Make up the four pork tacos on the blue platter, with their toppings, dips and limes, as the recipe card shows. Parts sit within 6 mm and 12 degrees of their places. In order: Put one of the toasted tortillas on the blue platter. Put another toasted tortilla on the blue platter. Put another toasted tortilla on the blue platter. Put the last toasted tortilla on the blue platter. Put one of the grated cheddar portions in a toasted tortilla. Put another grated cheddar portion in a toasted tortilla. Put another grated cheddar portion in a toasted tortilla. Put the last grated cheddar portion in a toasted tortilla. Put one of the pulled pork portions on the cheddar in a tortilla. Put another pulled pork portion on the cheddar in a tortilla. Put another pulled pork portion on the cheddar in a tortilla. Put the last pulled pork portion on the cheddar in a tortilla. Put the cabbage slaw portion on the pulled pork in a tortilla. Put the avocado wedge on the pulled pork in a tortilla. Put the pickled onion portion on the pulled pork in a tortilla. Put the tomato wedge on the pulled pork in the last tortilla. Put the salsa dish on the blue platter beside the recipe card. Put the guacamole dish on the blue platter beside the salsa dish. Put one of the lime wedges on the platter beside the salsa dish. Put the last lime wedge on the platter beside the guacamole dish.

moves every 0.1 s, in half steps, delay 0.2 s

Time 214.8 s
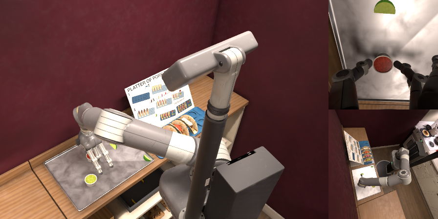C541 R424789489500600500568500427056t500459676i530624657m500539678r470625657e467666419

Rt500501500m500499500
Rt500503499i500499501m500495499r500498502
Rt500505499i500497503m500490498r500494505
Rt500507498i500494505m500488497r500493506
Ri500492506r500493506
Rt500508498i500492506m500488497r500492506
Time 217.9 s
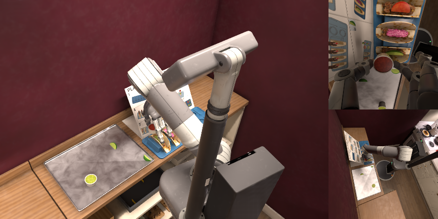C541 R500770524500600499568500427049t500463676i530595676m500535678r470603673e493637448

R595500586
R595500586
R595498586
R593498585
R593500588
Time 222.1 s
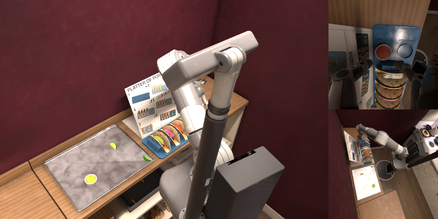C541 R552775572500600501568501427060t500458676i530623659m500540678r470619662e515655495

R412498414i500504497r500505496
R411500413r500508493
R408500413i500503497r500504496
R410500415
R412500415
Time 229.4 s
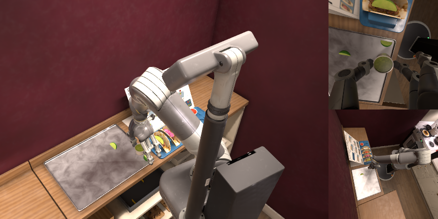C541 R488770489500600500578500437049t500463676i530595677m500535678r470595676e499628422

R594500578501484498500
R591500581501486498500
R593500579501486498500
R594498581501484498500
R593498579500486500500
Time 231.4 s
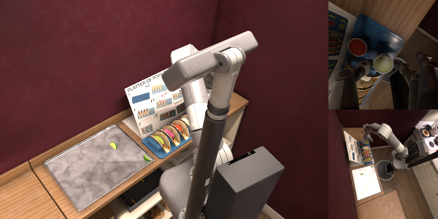C541 R573780561499600499593500463049t500463676i530595677m500535678r470595676e529650497

hold
R497510500501500498500
R496522499
R496528499
R500528500
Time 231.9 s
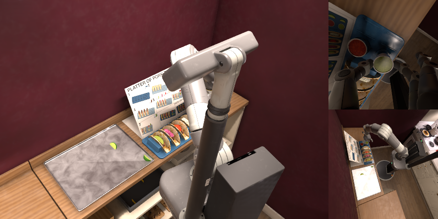C541 R572781561500600500593500463049t500463676i530595677m500535678r470595676e528650497

R501522498
R501514498
R500506500
hold
hold
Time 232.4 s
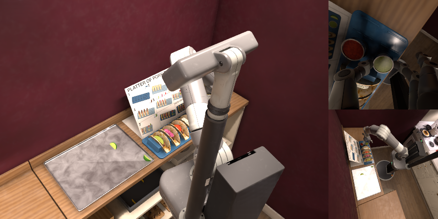C541 R572787561500600500593500462049t500463676i530595677m500535678r470595676e528654500

R500500500t500504499m500493499
Rt500501500m500498500
Rt500499500m500501500
Rt500498500m500502500
Rt500497500m500503500
Rt500496500m500504500
hold
Ri500514492r500514492
R500498500i500520488r500517491
R500486500i500521487r500517490
R498470499i500516489r500515490
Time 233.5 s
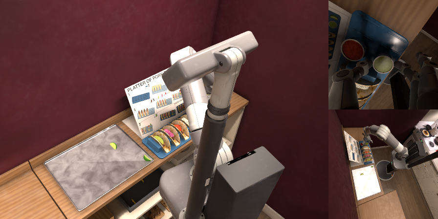C541 R572787561500600500593500463059t500458676i530597676m500540678r470597675e528654500

R495448496i500512491r500514490
R488432493
R466440482i500505496r500507495
R443462466498504499500
R420484452497514500500
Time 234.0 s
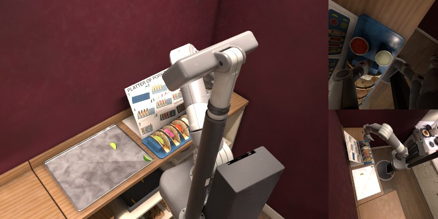C541 R571777561500600501593500462059t500458676i530623659m500540678r470622659e527648494

R404494444497524500500
R398500439500534500500r500501499
R395500439500538500500
R398500439499534502500e433494434
R398500441499528502500r500502498e438496431
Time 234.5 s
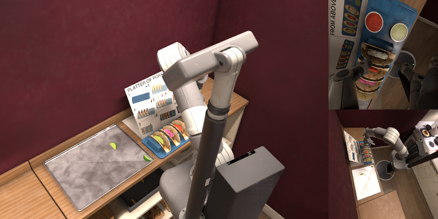C541 R549772547500600501585500447059t500458676i530625657m500540678r470623658e514640479

R396502440499522502500
R398502439499516502500
R398500439
R399500440498502499500
R396500440
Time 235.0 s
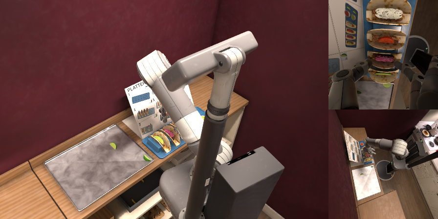C541 R520772530499600501568501427059t500458676i530625657m500540678r470623659e498638459

R395502442
R393500448
R389500458
R386500471
R385502482
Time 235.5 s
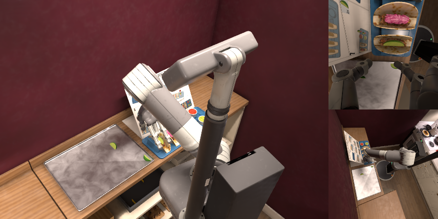C541 R491772514500600501567500426059t500458676i530625657m500540678r470623659e489638439

R383506494
R384512502
R398526504
R418538502500500503500
R451540503
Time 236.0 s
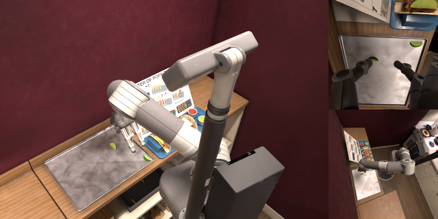C541 R459773510501600500567500426059t500458676i530625657m500540678r470623659e478648430

R479534503
R496520502
hold
hold
hold
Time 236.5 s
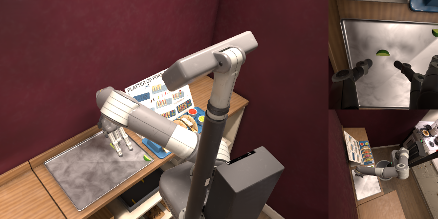C541 R447782510500600500567500426059t500458676i530625657m500540678r470623659e472658432

hold
hold
R503504500t500504500m500496500r500502498
R503510500t500505500m500490500
R503514500500498500500t500505500m500495500
R501512498t500505500m500495500
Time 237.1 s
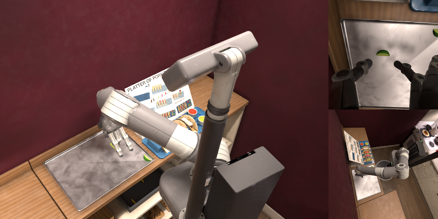C541 R447782510500600500567501426059t500458676i530625657m500540678r470623659e472658432

R501512498t500505500m500496500
R500514500t500505500
R502514501t500503499i500499501m500495499r500502498
R502514501t500503500i500500499m500499500r500503497
R500520500r500504496
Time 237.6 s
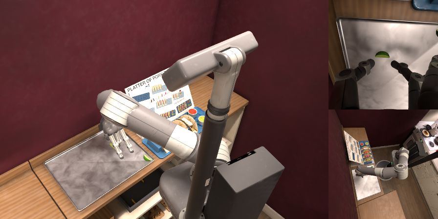C541 R447786510500600500568501427043t500465676i530625657m500531678r470622659e471660433

R498526499i500501499
R500524500i500505496
R502518501i500505496
R502510501i500502498
hold
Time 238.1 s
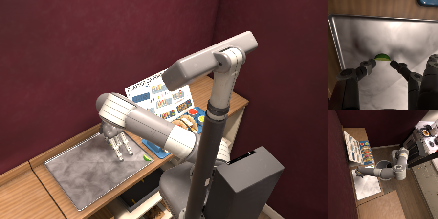C541 R447791510500600500568500427039t500468676i530621660m500530678r470622660e470663434

Ri500500499
hold
Rt500501500i500503497r500503497
Rt500505500m500496500
hold
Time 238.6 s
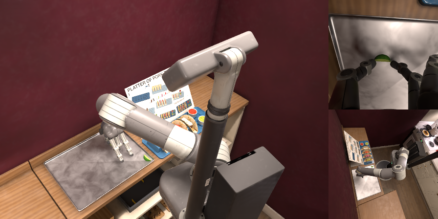C541 R447792510499600500568501427039t500468676i530621661m500530678r470622660e469663435

Rt500505500
R501504498t500505500m500496500
Rt500506500m500495500
hold
Rt500506500m500495500
Rt500506500m500495500
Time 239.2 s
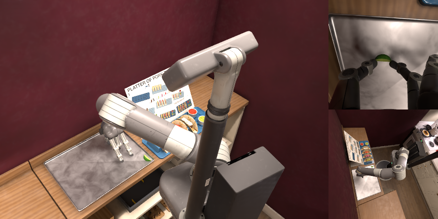C541 R447792511499600501568501427033t500472676i530621660m500527678r470621661e469663435

Rt500501500m500499500
Rt500504498i500503497m500496498r500503497
Rt500506497i500500499m500491497r500500499
Rt500509497i500495504m500488496r500496503
Ri500493505r500494505
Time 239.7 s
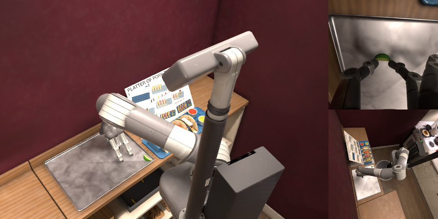C541 R447792511499600501568501427026t500475677i530621660m500524678r470621661e470663435

Ri500494505r500494504
Ri500496503r500496503
Ri500499501r500496502
Rr500495503
R501498498
R503486500i500499500r500494503
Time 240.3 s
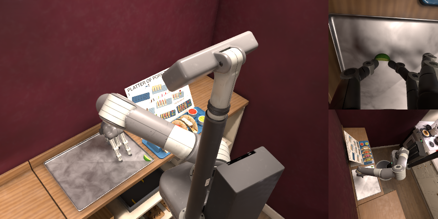C541 R447792511499600501568501427025t500475676i530609669m500523678r470609669e469663435

R502464501r500494503
R502442501
R511430499i500503498r500494503
R524424499
R554434498r500495502
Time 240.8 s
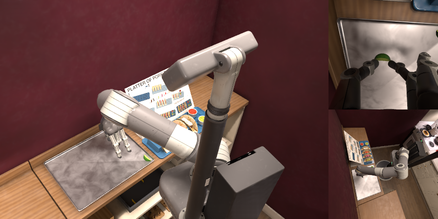C541 R448783511499600501568501427025t500476676i530602674m500524678r470601673e472659433

R589456496497498500500
R612478499496498502500r500497501
R620492506496498502500
R618498517
R617500532497498500500
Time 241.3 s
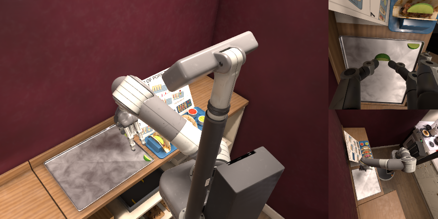C541 R469770510498600499569501428025t500476676i530604673m500524678r470595676e483643432

R611500548497498500500
R604500563497498500500
R598500573499498502500
R593500579499498502500
R591500581499498502500
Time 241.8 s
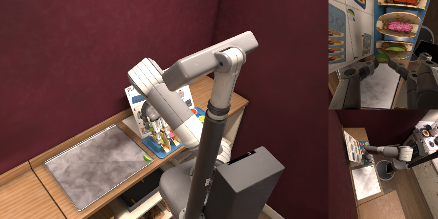C541 R499770522496600497571501429025t500476676i530604673m500524678r470595676e493637447

R590500582499498502500
R589500581499498502500
R590500580499498502500
R591498581
R590498582499498502500
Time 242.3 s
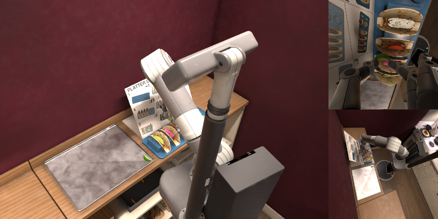C541 R524770545494600495572500431025t500476676i530604673m500524678r470595676e502642471

R589500581
R591504581500498503500
R590508580500498503500
R590512580499500502500
R582520576499498502500
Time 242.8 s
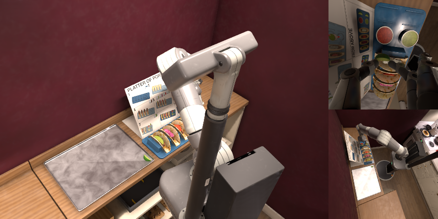C541 R549771567493599493573500432025t500476676i530604673m500524678r470595676e516652493

R573530566
R551536545
R526534525502500501500
R508524509
R500510503
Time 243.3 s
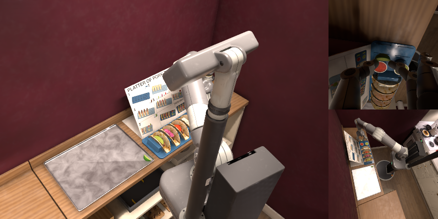C541 R567777583492599490574500433025t500476676i530604673m500524678r470595676e533668509

hold
R498498499503500500500
hold
hold
hold
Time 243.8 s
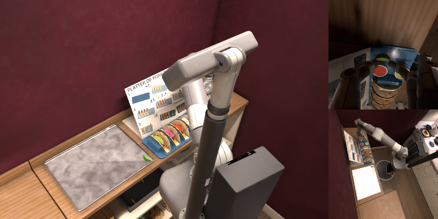C541 R568780585491599492574501433025t500476676i530604673m500524678r470595676e534671510

Ri500502499r500506497
hold
hold
Ri500502499r500506497
Ri500502499r500506497
Ri500502499
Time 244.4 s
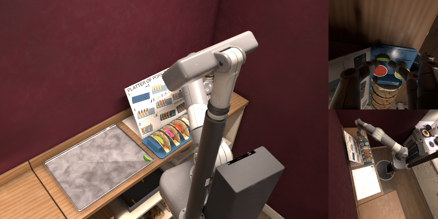C541 R568780585491599492574501433025t500476676i530606672m500524678r470600673e534670510

Ri500502499r500505497
Ri500502499r500505497
hold
hold
R499512502
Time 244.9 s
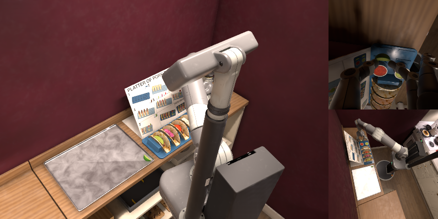C541 R568780585491599492574501433025t500476676i530608670m500524678r470607670e534670510

R497526503
R499534502
R499534502
R500526500
R501518498
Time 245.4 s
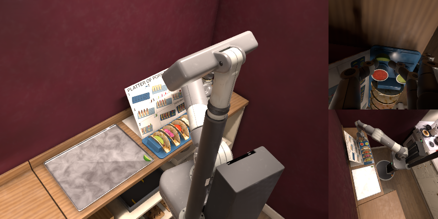C541 R568786585491599491574501433025t500476676i530607671m500524678r470609668e534673511

R500508500
hold
Rr500505496
hold
Rt500506498m500491497r500503498
Rt500502499i500501500m500497499r500498501
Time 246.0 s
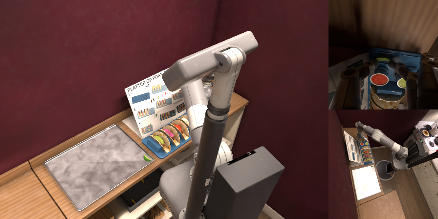C541 R568789585491599492574501433025t500476676i530607671m500524678r470609668e534676512

Rt500499500m500501500r500496503
Rt500497500m500502500
Rt500496500i500501500m500504500
Rt500494500m500505500
Ri500499501m500503500
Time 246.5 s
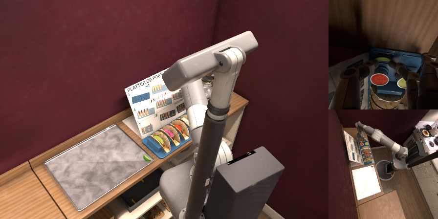C541 R568789585491599492574501433026t500476676i530607671m500525678r470610667e534676512

Rt500496500
R500498500t500497500
R500492500
R500486500t500498500i500506496r500504497
Rt500499500i500508494r500509494
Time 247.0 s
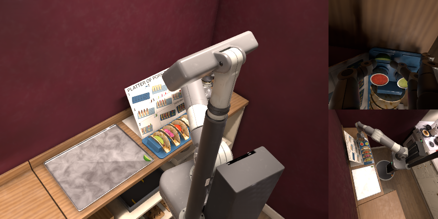C541 R568789585491599492574501433035t500470676i530607671m500529678r470610668e534675512

Rt500501500i500514489r500511492
Rt500501500i500511492r500510493
Ri500509493r500507494
R501496498t500504500i500509492m500496500r500505496
R500484500t500512500m500488500
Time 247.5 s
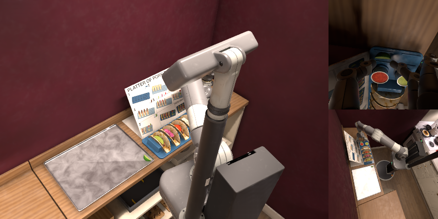C541 R568787585491599492574501433036t500469676i530615665m500529678r470620661e534674512

R498468499m500488500
R492448488t500508500m500493500
R479436475t500503499i500499501m500495498r500499500
R457444449501502498500t500503500i500501499m500497500r500500499
R438462425t500502499i500501500m500497499r500500499e433432440
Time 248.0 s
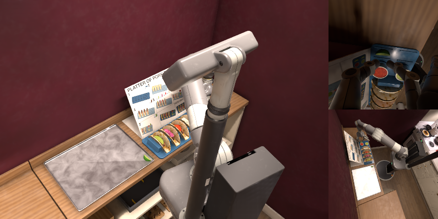C541 R567781584491599492574501433015t500479676i530624657m500518678r470625657e533670510

R426480410501502498500t500504499i500497503m500494498r500497502
R424492406501504498500t500502500i500501500m500499500r500501499
R424498406500504497500t500501500i500499500m500498500r500501500
R423498405500502497500t500503499i500498501m500496499r500499501
R423500405501502496500t500500501i500501498m500500501r500501500
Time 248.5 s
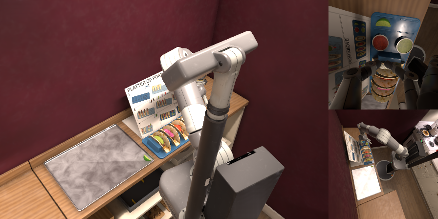C541 R553772567492600495573502432008t500482675i530624658m500513676r470622658e518651493

R424500406t500503499i500502498m500497499r500497502
R424500406501502498500t500499501i500507494m500502501r500501499
R424500406501504498500i500505496m500503501r500501499
R424500406500504497500t500499501i500505496
R423500408500502497500i500503497
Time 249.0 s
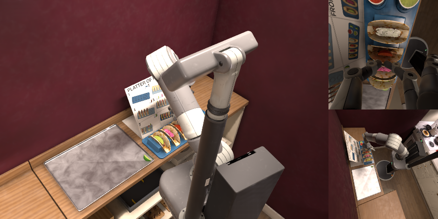C541 R533771541494600497571502430004t500484675i530618663m500511677r470623659e505639470

R423502408503502497500
R424504406i500503497
R426510408501502498500
R426516410501504498500
R434526420i500504496
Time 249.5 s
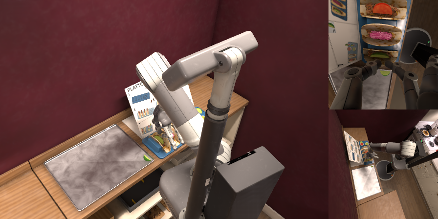C541 R509772512497600500569502428008t500483676i530622660m500514678r470625657e499631445

R447532433501502498500
R466534456
R484530479i500504496
R494518495i500503497
R500506500
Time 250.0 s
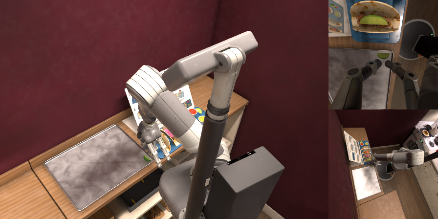C541 R494779493498600502567503426008t500483676i530622659m500514678r470625657e493633430

hold
hold
hold
R502512501
R500524500500498497500i500503497
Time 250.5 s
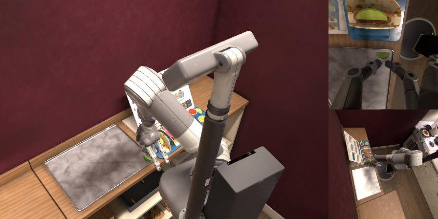C541 R493781492498600502567503426008t500483676i530621660m500514678r470625657e492634431

R500532500
R500534500500500500500
R502526501i500503497
R502516501
hold
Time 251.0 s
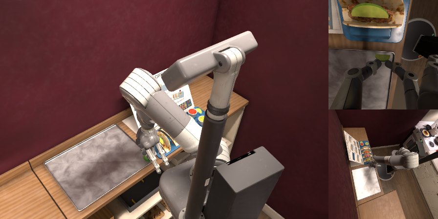C541 R493788492499600501568502426008t500483676i530620661m500514678r470625657e488638434

R501506498i500503497
hold
Ri500503497
Ri500503497
R494506501i500503497
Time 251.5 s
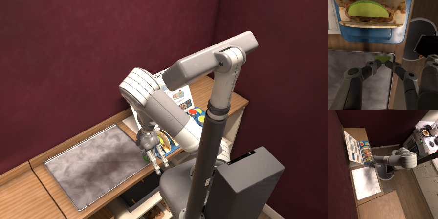C541 R493789492499600502568502426008t500483676i530619662m500514678r470625657e487639436

R485506503m500501501
R475506505i500505496m500500501
R468504510
R467504512
R473506511i500505496
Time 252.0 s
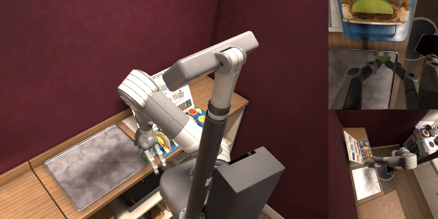C541 R490789493499600501568502426009t500483676i530617664m500515678r470625657e486640435

R481506507i500505496
R489506504m500499501
hold
Ri500502498m500499502
R497506500
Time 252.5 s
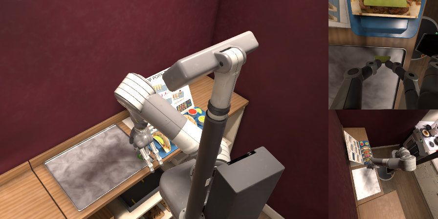C541 R485789495499600501568502426008t500483676i530623659m500515678r470625657e484642433

hold
Rm500500501
R499496502t500492500m500509501
R500476503500500500500t500485500m500519501
R508462506m500518500
R517462511498502499500m500510499
R515476513t500495500m500502499
R505492509m500499499
